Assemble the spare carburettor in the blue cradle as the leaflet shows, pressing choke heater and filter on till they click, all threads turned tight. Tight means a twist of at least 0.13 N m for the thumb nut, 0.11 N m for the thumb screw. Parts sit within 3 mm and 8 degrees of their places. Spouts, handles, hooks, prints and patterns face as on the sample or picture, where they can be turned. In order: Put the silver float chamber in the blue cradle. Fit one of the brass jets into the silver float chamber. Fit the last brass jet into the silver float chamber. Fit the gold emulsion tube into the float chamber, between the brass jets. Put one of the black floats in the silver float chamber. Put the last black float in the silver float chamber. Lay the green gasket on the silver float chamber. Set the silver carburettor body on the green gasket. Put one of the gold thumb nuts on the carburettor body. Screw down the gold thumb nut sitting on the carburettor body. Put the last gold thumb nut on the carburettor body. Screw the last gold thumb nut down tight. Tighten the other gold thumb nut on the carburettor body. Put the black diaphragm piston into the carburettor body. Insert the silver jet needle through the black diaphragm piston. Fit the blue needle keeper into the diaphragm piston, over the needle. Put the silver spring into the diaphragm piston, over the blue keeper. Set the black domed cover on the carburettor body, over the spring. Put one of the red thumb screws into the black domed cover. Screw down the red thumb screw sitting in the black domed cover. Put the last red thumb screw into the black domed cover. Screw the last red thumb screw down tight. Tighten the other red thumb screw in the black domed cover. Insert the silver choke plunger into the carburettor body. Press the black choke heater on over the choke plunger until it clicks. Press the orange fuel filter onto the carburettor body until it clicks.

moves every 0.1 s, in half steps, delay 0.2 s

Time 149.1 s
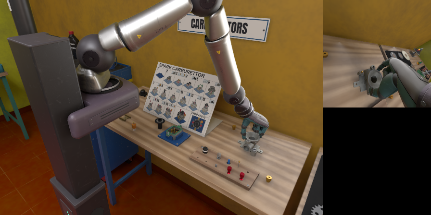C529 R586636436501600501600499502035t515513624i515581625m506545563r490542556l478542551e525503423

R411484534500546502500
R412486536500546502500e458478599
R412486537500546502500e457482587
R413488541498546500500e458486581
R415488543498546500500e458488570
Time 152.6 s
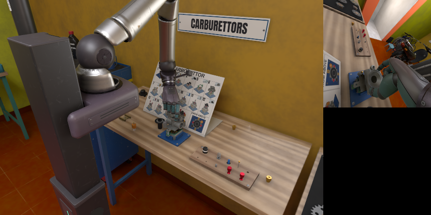C529 R512632471500600499513499401036t515513624i515582625m506545563r490543556l478542551e505498467

hold
R500500498
R500504500501498504500
R500508500
R500510500501498504500
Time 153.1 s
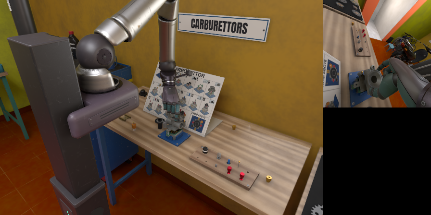C529 R512632471500600499513499401036t515513624i515582625m506545563r490543556l478542551e505499467

R500510498
R500512498
R500512498
R500512498
R500510498
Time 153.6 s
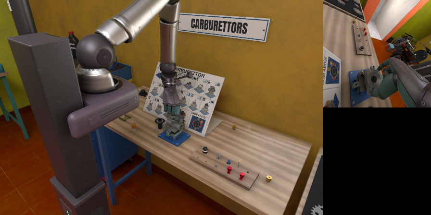C529 R512635471497600499514500401036t515513624i515582625m506545563r490543556l478542551e506501468

R500510498
R500508498
hold
hold
hold
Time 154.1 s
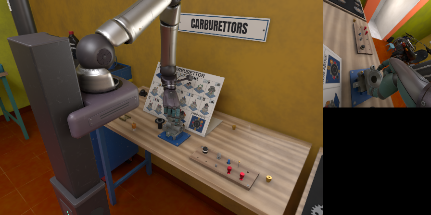C529 R512637472497600499514500401036t515513624i515582625m506545563r490543556l478542551e507503469

R500500498t501509499i501491499
Rt501500500i500499500
Rt500498500i500502500
Rt500496500i500504500
Rt500490500i500510500m500499503r500499502l500499501
Rm500499506r500499504l500499503
Rt500494500i500504500l500499503
Rt500499500m500500506r500499506l501499506
Rm500500505r500499505
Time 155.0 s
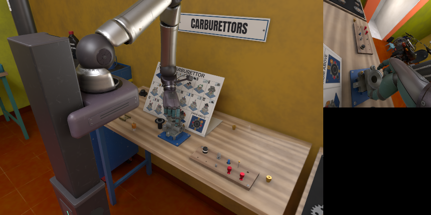C529 R512638472498600500514500401051t515502624i515592626m506544567r490542559l478541553e507504469

Rm500499505r500499504l501499504
Rr500500502
Rr500500502
hold
hold
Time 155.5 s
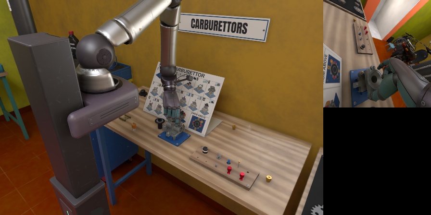C529 R512638472498600500514500401051t515502624i515592626m506543574r490541565l479539559e507504469

R500478498t500512500i500489500
R503458495
R527442482t500511500i500490500
R554444466t500510500i500489500
R585464449500502500500t500509500i500488500
R605488438t500508500i500494500e528494451
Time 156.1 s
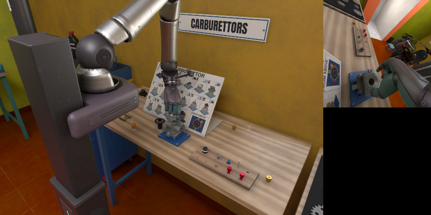C529 R516629469498600500514500401030t515516624i515578626m506543574r490541566l479539559e507497463

R615508434500504500500t500502500i500496500e536512457
R617516434t500503500
R614520430500502498500i500494499
R611522427i500499500
R608522421502502498500
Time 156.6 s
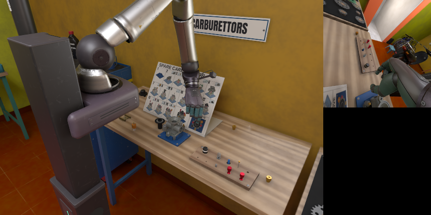C529 R541630456497600500512500401018t515523625i515569626m506543574r490541566l479539559e514499453

R605522418502502498500
R600522413
R595522410500502498500
R592522406499504496500
R589522401e531540452
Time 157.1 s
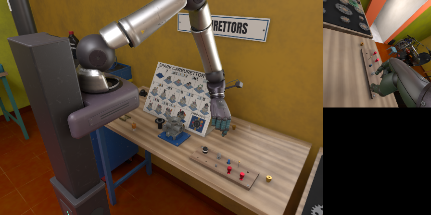C529 R564635438498600500511500401017t515524624i515569626m506543574r490541566l479539559e524506441

R584522396e528540449
R578520395502502498500e527542445
R575522394
R572524396
R564524406500502498500
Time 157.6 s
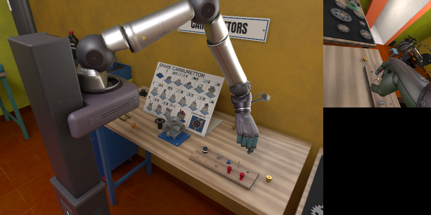C529 R583640416499600500508500400017t515524624i515569626m506543574r490541566l479539559e530516429

R551524423
R537524445
R526524460500502498500
R515522476
R505518487
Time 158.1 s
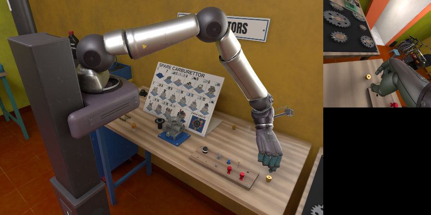C529 R595646400500600500507500400017t515524624i515569626m506543574r490541566l479539559e534527419

R501512496
hold
hold
hold
hold
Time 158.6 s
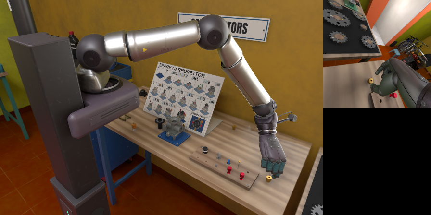C529 R596649398500600500507500400017t515524624i515569626m506543574r490541566l479539559e534530418

hold
R497496503
R495496503
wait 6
R498510498
R498522498
R497534497
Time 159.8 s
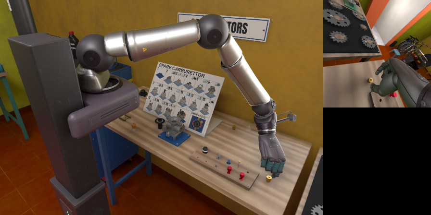C529 R596649398500600500507500400017t515524624i515569626m506543574r490541566l479539559e534530418

R497536497
R498534498
R496528499
R498518500
hold
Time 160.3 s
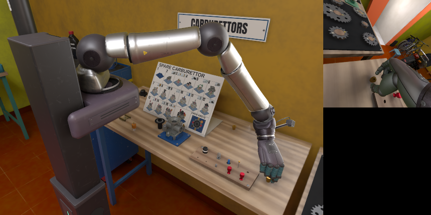C529 R596656398500600500507500400017t515524624i515569626m506543574r490541566l479539559e535537418

R498500500
Rt500505500i500494500
hold
Rt500505500i500493500
Rt500505500i500493500
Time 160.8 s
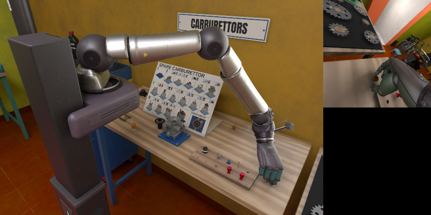C529 R596658398500600500507500400015t515525625i515568626m506543574r490541566l479539559e535538418

Rt500504500i501493500
Rt500505500i501493500
Rt501504499i501495498
Rt501508497i501491496m500500498r500500498l500500499
Rt501513496i502488495m500500497r500500497l501500497
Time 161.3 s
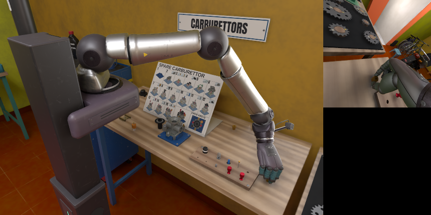C529 R596658398500600500507500400006t515531625i516559627m506543574r490541566l479539559e535538418

Rt501513496m500500497
Rm500500497r500500497l501501497
Rm500500497r500500497
Rt501511497m500500497l500500498
Rm500500497r500500497l500500498
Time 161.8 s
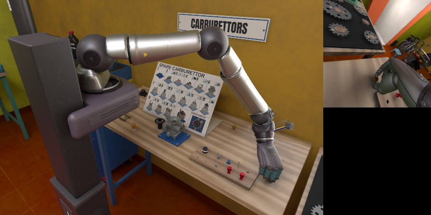C529 R596658398500600500507500400005t515531624i516558626m506544570r490540562l479540556e535538418

hold
Rt501512496m500500497r500501497l500501498
R496494499
R496478501500496500500m500500497r500501498l500501498e498478511
R493456504500492500500e495452513
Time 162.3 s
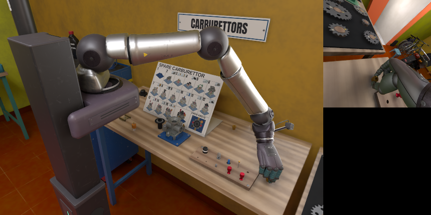C529 R596658398500600500507500400005t515531624i516558626m507544566r490541558l479540553e535538418

R475430516500482500500e487412515
R453416531500476500500t501511497m500501499r499501499l500501499
R427422549500470500500
R406442565500468500500
R393466574500468500500
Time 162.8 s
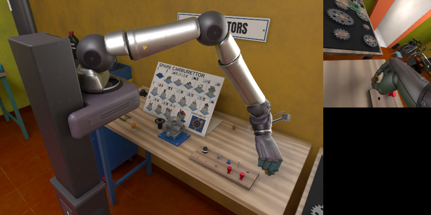C529 R591646401500600500518500402005t515531624i516558626m507544563r490542556l478542551e532519423

R388482579500468500500
R386490578500468500500e459450593
R386492578500466500500
R386492578500466500500
R386492578500468502500
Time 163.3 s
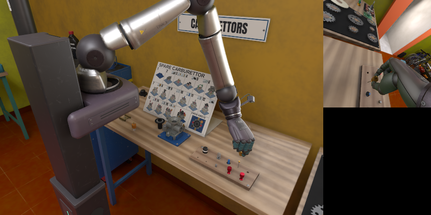C529 R568640418501600500542500409005t515531624i516558626m507545563r490542556l478542551e523504441

R386492578500468502500
R388492577500468500500
R388492577500468500500
R388494577500468500500
R388494577500468500500
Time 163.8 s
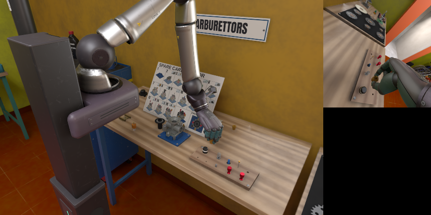C529 R543638435501600500563500423005t515531624i516558626m507545563r490542556l478542551e511499459

R390494577500466500500
R390494577500466500500
R393496574500468502500
R404498566500472502500
R420504554500476502500
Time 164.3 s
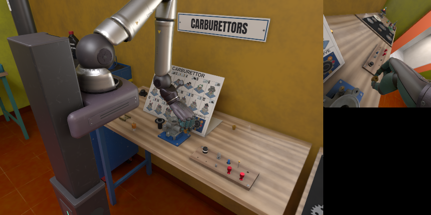C529 R518637453501600500581499441005t515531624i516558626m507545563r490542556l478542551e500498472

R443512537500482500500t502512497r500501500
R466522522502486500500
R484526510
R494524501502494502500
hold
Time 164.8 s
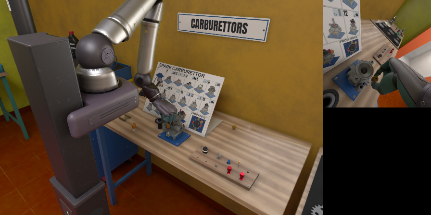C529 R504639463501600500589500455005t516531624i516558626m507545563r490543556l478542550e494503481

R501506496500498500500
hold
R500500498
hold
hold
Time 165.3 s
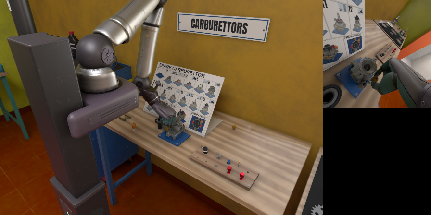C529 R504642463500600500590500456005t516531624i516558626m507545563r490543556l478542550e494505482

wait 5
R503500495
hold
hold
hold
hold
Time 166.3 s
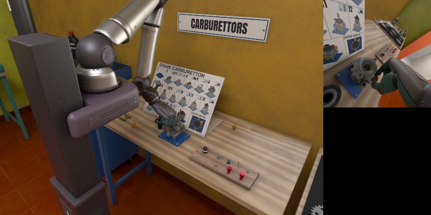C529 R504642463500600500590500456005t516531624i516558626m507545563r490543556l478542550e494505482

R499502496
R501506496
R503508495e512512497
R503510495
R503510495
R501512496
R500510498
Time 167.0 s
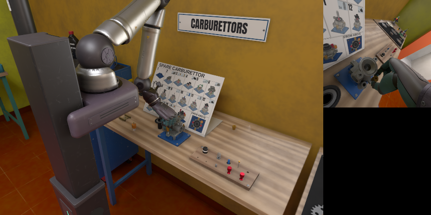C529 R504644462500600500590500456005t516531624i516558626m507545563r490543556l478542550e496508482

R498510500
R498508500500500500500
hold
R500502498
hold
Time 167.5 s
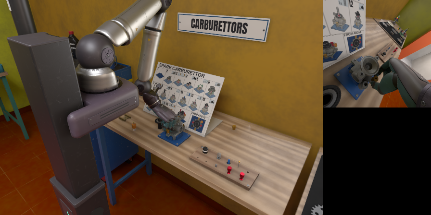C529 R504646462500600500590500456005t516531624i516558626m507545563r490543556l478542550e497510483

hold
hold
Rt501506498i501494498m500500501r500500501l500500501
Rt500496500i500504500m500500502r500499502
Rt498495500i501505500m500500503r500499502l500499502
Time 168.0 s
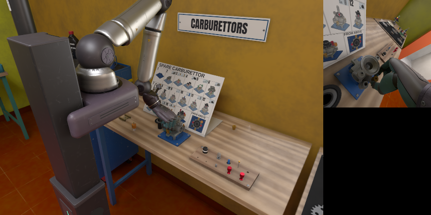C529 R504646462500600500590500456005t516531624i516558626m507545563r490543556l478542550e497510483

Rt494497500i505503500r500499502l501499502
Rt490502500i510499500m500500502r500500502
Rt488505500i511495500m500500502r500500502l501500501
Rt492507500i507494500l500500501
Rt500508500i501492499m500500502r500500501l500500501
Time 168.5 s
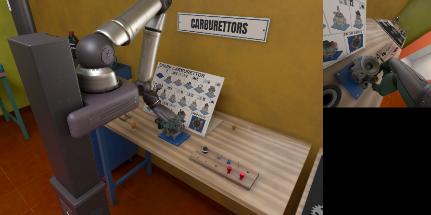C529 R504646462500600500590500456010t508528624i524561626m507545566r490542559l478541553e497510483

Rt507511499i495488497r500500501l500500501
Rt510512498i493487496r500500501
Rt510507499i495491497
Rt510506499r500500501
Rt511506498i496491496
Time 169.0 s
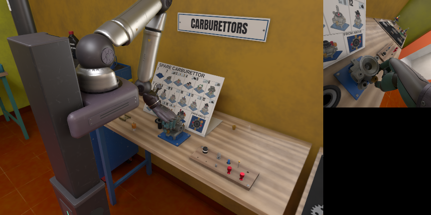C529 R505646462500600500590500456000t505537624i525554626m507545569r490542561l478541555e497510483

Rt511507498i495491496m500500501l501500501
Rt511508497i495490495
Rt511510497i496490495
Rt511511496i497489495
hold
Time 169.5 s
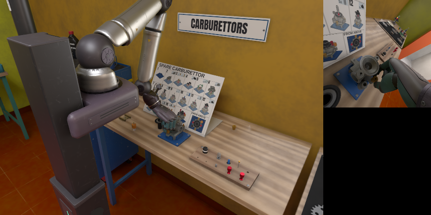C529 R504646462500600500590500456002t509533624i521556626m507545570r490542562l479541555e497510483

Rt510513496i499488496
Rt505498500i498502500
Rt504496500i498505500
Rt503495500i499505500
Rt498497500i503503500
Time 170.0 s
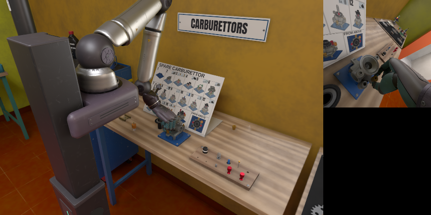C529 R504646462500600500590500456007t514530624i516559626m507545570r490542562l479541555e497510483

Rt491500500i508500500
Rt488504500i512496500
Rt489507500i511494500
Rt496508500i504493500
Rt504510499i497490498
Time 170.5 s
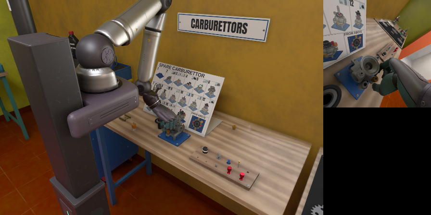C529 R504646462500600500590500456009t506529625i526560626m507545570r490542562l479541555e497510483

Rt509512498i493487496
Rt511508499
hold
Ri496491497
Rt511507498i495491496
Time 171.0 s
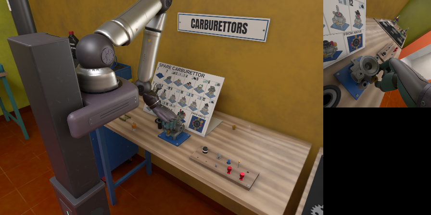C529 R504646462500600500590500456000t506537624i526554626m507545570r490542562l479541555e497510483

Rt511508497i494490495
Rt512509497
Rt511510496i496489495
Rt510512496
Rt510512496i499488496
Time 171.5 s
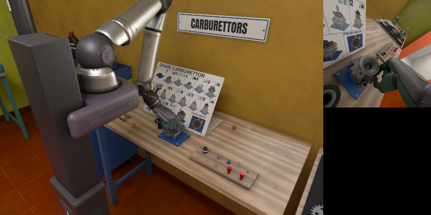C529 R504646462500600500590500456003t510533624i520557626m507545570r490542562l479541555e497510483

Rt505499500i498501500
Rt504497500i498504500
Rt504495500i499505500
Rt500497500i501504500
Rt493499500i506501500
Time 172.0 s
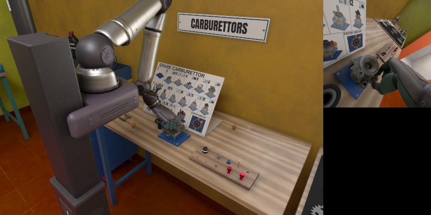C529 R504646462500600500590500456008t515530625i516559626m507545570r490542562l479541555e497510483

Rt488503500i511497500
Rt488506500i512494500
Rt493507500i507494500
Rt501509499i500492498
Rt507512498i494488496
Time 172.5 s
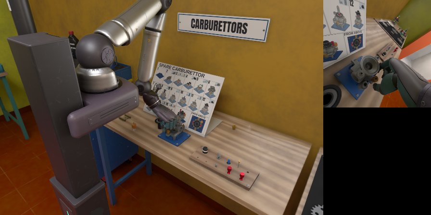C529 R504646462500600500590500456006t504531625i528559626m507545570r490542562l479541555e497510483

Rt510512498i493487496
Rt510507499i495491497
Rt511506499
Ri496491496
Rt511508498i495491496
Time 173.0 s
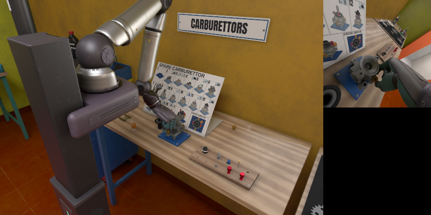C529 R505646462500600500590500456000t506536624i525554626m507545570r490542562l479541555e497510483

Rt512509497i495490495
Ri495490495
Rt511511496
Rt510512496i498488496
Ri500488496
